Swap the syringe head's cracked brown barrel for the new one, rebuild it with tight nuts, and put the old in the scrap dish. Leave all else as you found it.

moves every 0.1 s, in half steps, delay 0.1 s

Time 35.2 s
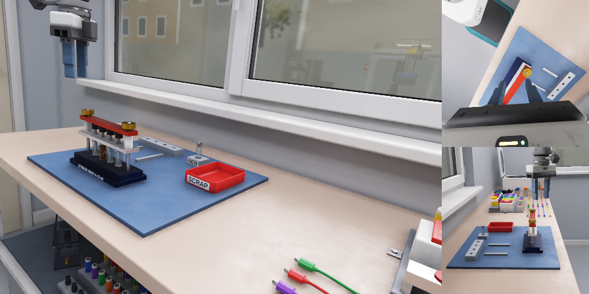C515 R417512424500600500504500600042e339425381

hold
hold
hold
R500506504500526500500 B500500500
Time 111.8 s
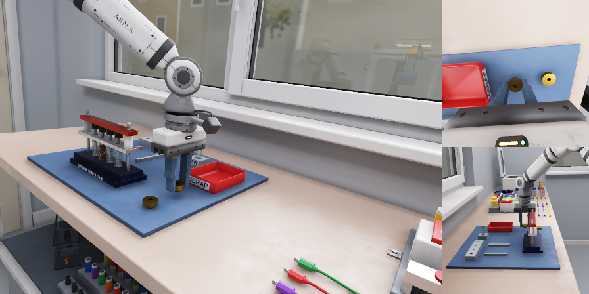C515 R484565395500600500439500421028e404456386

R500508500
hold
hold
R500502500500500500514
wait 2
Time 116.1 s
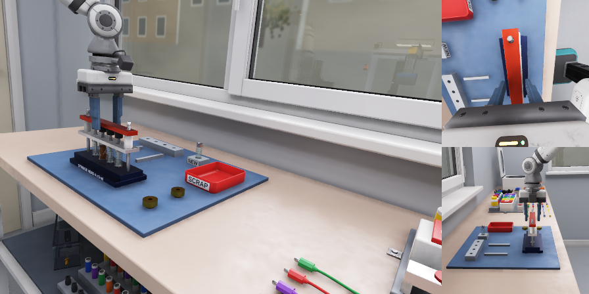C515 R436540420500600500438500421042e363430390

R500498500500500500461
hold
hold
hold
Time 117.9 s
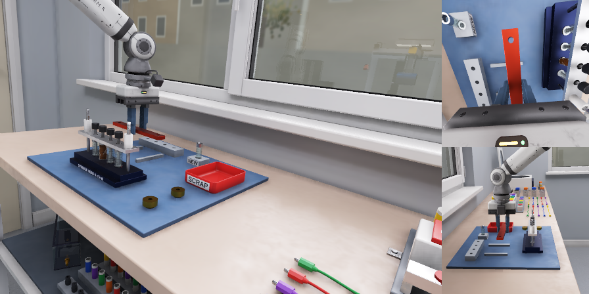C515 R446551454500600499439500421025e379442408

R519570562
R511568534
R504550511
R501524503
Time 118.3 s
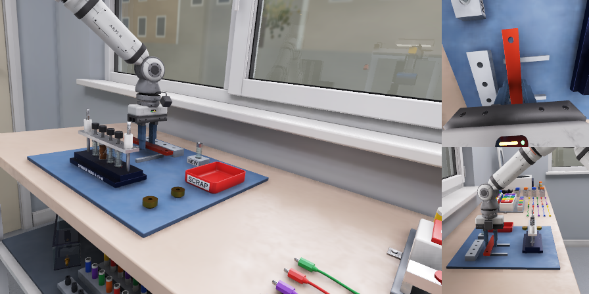C515 R450564465500600500439500421025e387452418

R500508500
hold
hold
R500500500500502500519
hold
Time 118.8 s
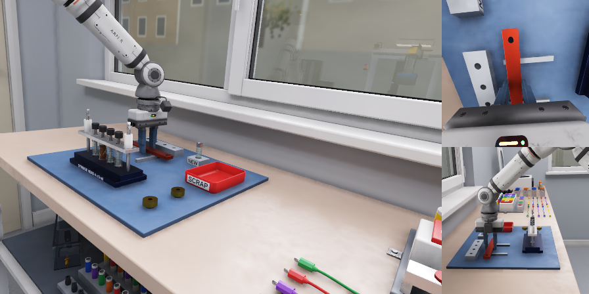C515 R450566465500600500438500421025e389454419

hold
hold
hold
hold
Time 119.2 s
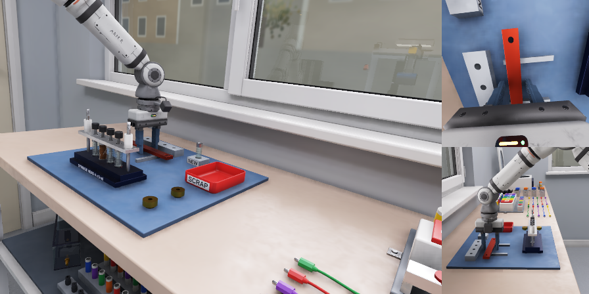C515 R450567465500600500438500422044e389454419

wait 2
R498482499
R497462496500500500490
R485440484
R472430469
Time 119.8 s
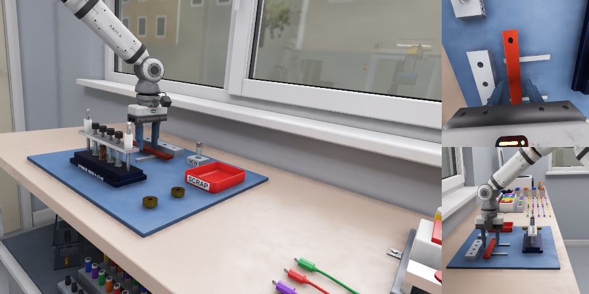C515 R449562465500600500438500422041e387452418

R457424455
R450424448
R444426445
R445428443
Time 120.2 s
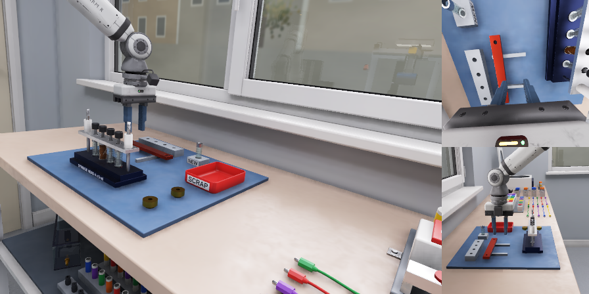C515 R441547456501600500438501422034e377442410

R445428443
R445430443
R442442440
R439458438499498502500
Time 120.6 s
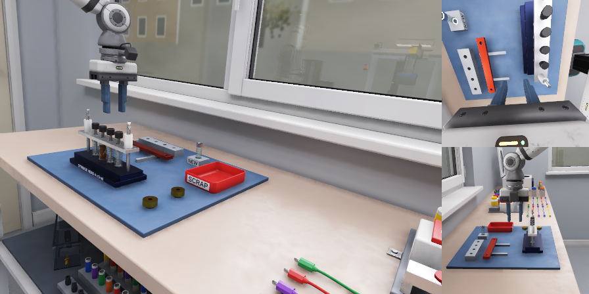C515 R430533444501600500438501422034e363432399

R445480443
R456494453
R473502472
hold
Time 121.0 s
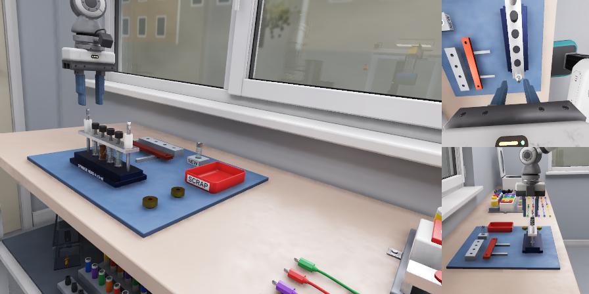C515 R420529434500600500438500421034e351427389

hold
hold
hold
R500526500
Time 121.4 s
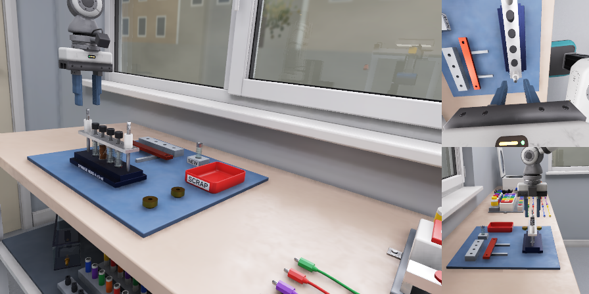C515 R419529433500600500438500421034e350427389

R500556500
R501574498
R500570500
R500548500
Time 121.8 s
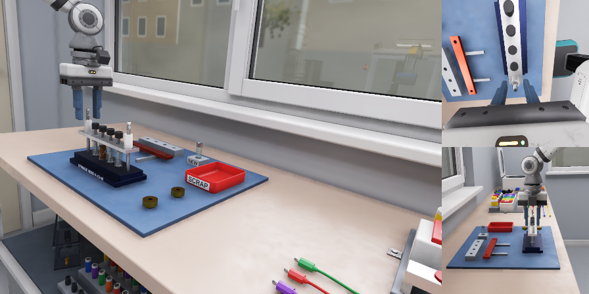C515 R419540433500600500439500421034e354428391

R500524500
hold
hold
hold
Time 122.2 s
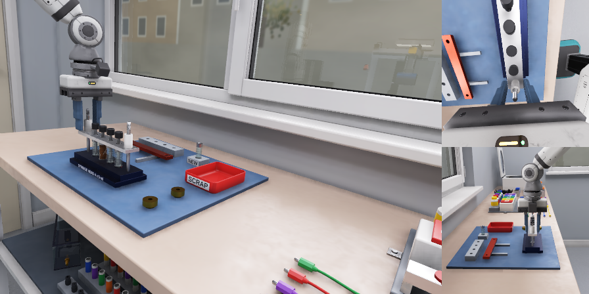C515 R419545433500600500438500421034e357429393

R500500500500500500478
hold
hold
hold
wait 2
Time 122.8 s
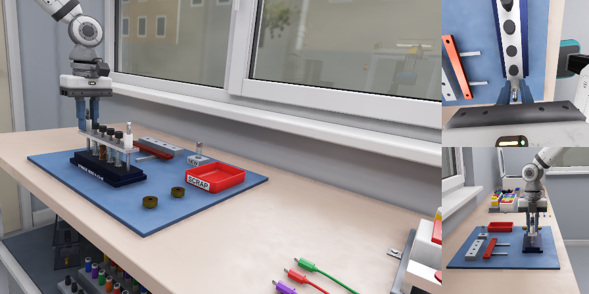C515 R419545433500600500438500421018e357429393

hold
R500498500500500500494
hold
hold
R500500500
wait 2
R500470500
R500438500
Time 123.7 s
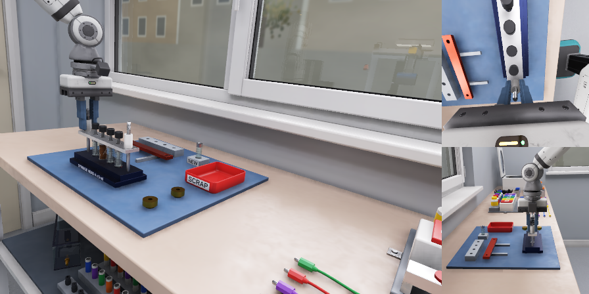C515 R419544433500600500438500421017e357429393

R498412499
R502412496
R518422480
R542436458
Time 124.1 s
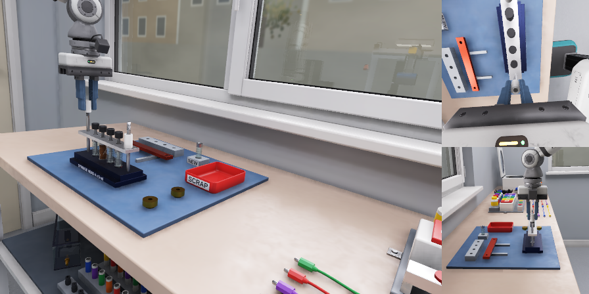C515 R419530433500600500438500421017e350427389

R564468435
R577496421
R583514413
R586516412
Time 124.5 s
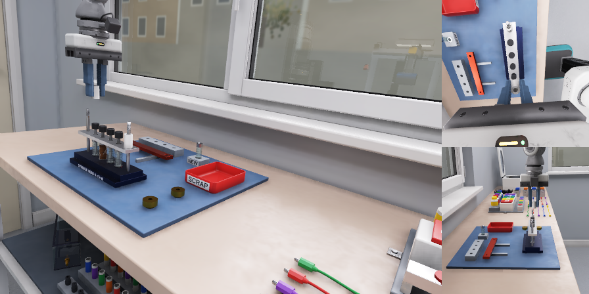C515 R430522422499600501438500421017e352427386

R583520413
R582526415
R574548422
R565570433
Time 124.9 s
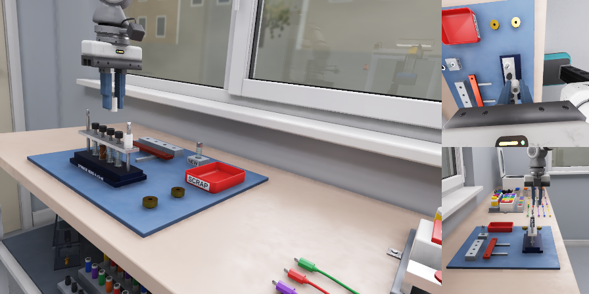C515 R447526405499600501438500421017e364430385

R554592446
R548600454
R543606456
R539606459
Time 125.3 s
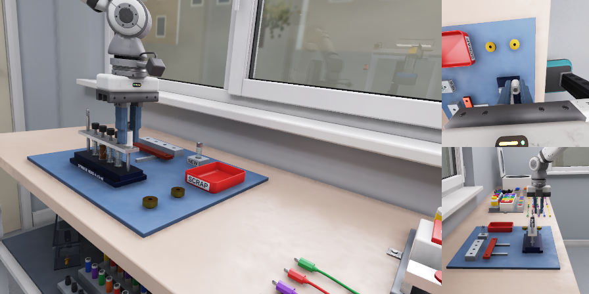C515 R458542393499600501439500421017e379436383

R527598471
R517586483
R507556494
R503530499
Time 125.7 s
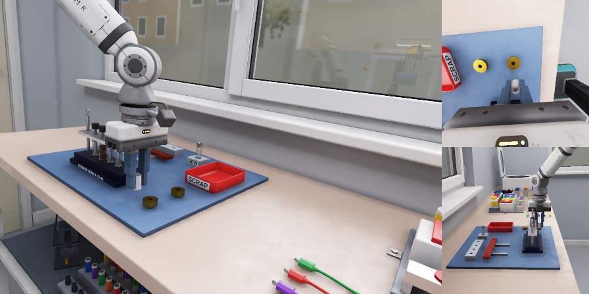C515 R464562387499600501438500421017e392445381

R500508500
hold
hold
hold
R500498500498500499517
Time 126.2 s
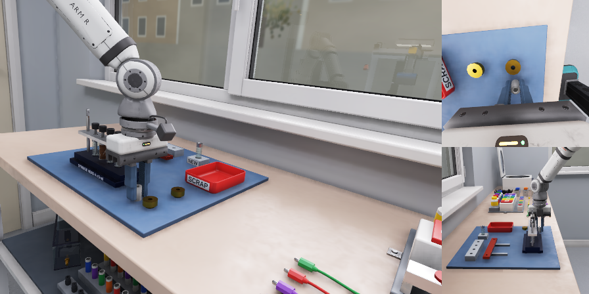C515 R464566386500600500439500421017e394446381

hold
hold
hold
hold
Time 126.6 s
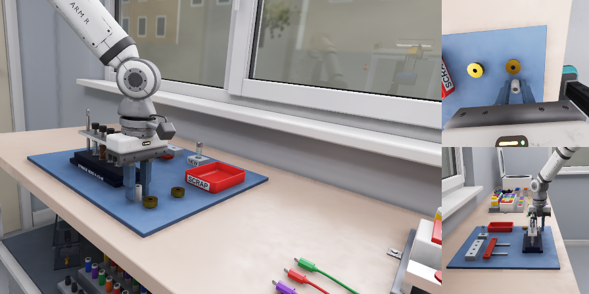C515 R464566386500600500439500421027e394446381

hold
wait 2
R500476500
R498448504
R492420512
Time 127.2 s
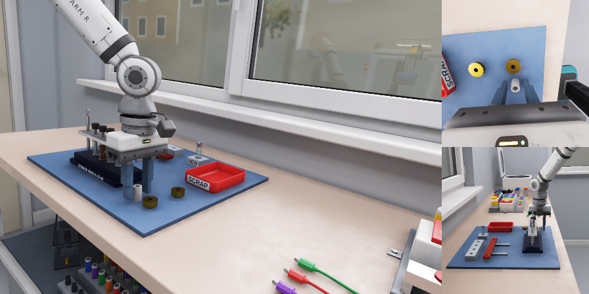C515 R465563386500600500439500421034e393446381

R484410525
R478406538
R473408549
R470408554502500501500
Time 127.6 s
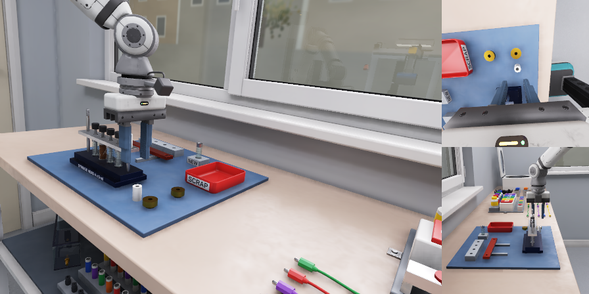C515 R461546392500600499439500421034e383439383

R469412556
R470434554
R474460552
R482484534
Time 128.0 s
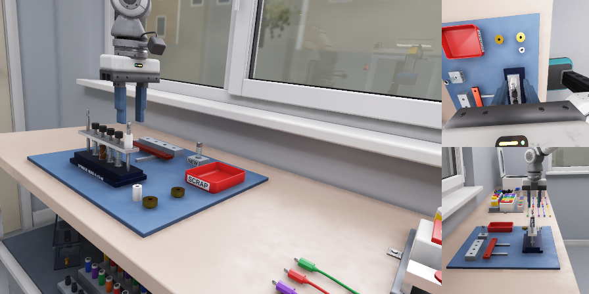C515 R455530403500600500438500421034e372433385

hold
hold
hold
hold
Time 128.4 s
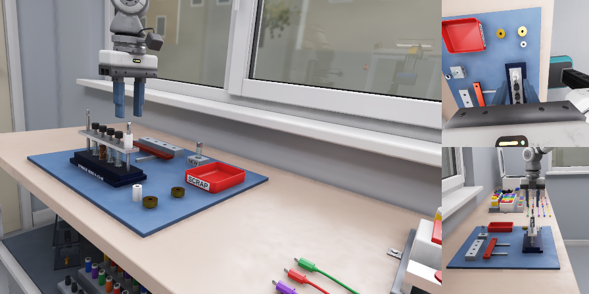C515 R454529406500600500438500421034e370433386

R500528500
R501556498
R500576500
R500570500
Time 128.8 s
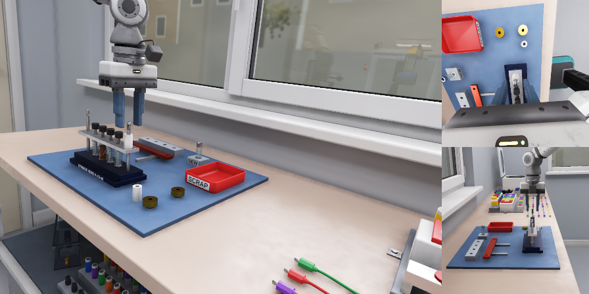C515 R454536406500600500438500421034e372434387

R500548500
R500524500
hold
hold
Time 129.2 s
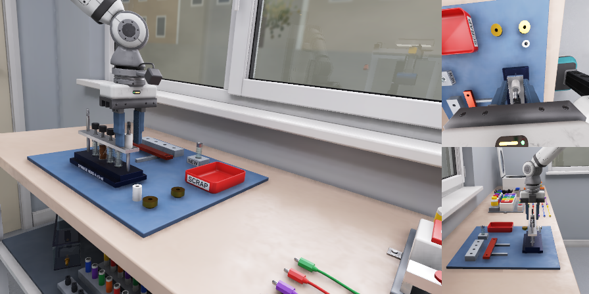C515 R454545406500600500438500421034e377436388

R500500500500500500478
hold
hold
hold
hold
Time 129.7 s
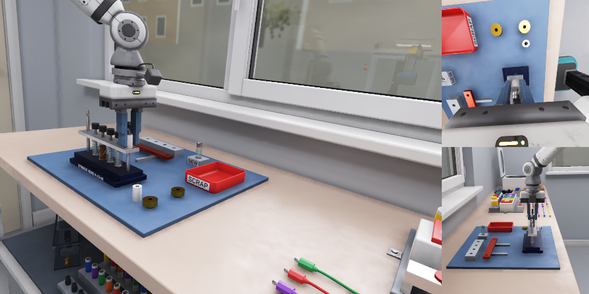C515 R454545406500600500438500421018e377436388

hold
R500498500500500500494
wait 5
R500470500
R500438500
R498414499
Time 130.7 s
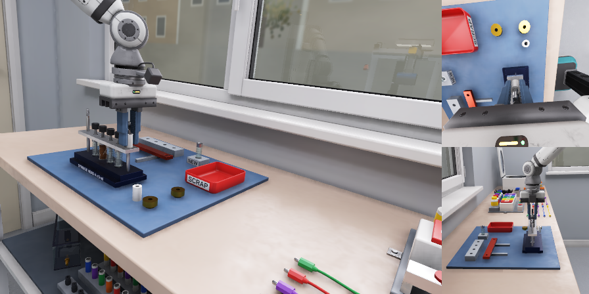C515 R454543406500600500438500421017e376435388

R501418498
R518450495
R537494493
R551544491
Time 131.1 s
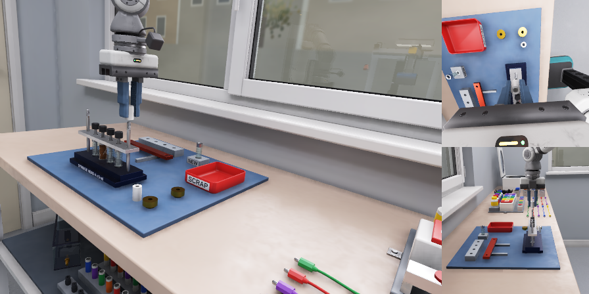C515 R455528406500600500438500421017e371433386

R556576489
R557592487
R557596487
R556594489
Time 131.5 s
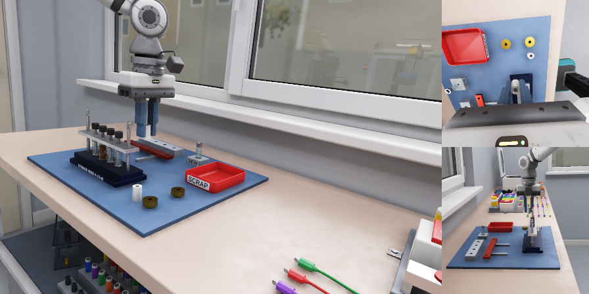C515 R465540403499600500438500421017e384440387

R552594489
R537586493
R520576496
R505548498
